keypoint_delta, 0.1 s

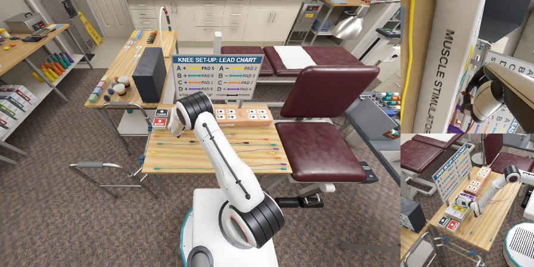R -10 781 757, 79 38 48, -50 -6 86, 0, tips 24 53 154, 26 80 157, 9 64 89, -14 62 79, -31 59 72. Base. Head 0 54. Camera 864, 0 81 58, 100 0 0

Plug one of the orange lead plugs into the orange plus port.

R501502499502499497498499505t500497500i500501499m500500500r500500500l501500500 B500500500
